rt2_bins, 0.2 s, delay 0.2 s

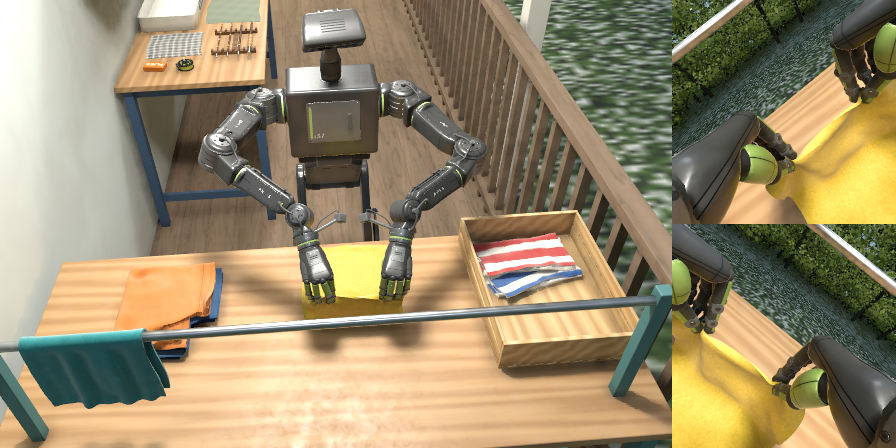R 661 -48 938, 22 15 -96, 95 20 25, 0, tips 16 39 125, 22 51 126, 9 52 126, -13 47 122, -28 49 109. L 659 97 933, 20 -15 -97, -95 20 -23, 0, tips 14 -39 125, 24 -50 126, 5 -51 127, -13 -47 121, -28 -49 110. Base. Camera 1713 -58 2119, -75 2 -66, 6 100 -3

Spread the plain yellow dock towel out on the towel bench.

0 118 125 128 128 128 128 255 128 128 128 128 128 128 128 128 128 128 128 128 128 128 128 118 125 128 128 128 128 255 128 128 128 128 128 128 128 128 128 128 128 128 128 128 128 138 131 128
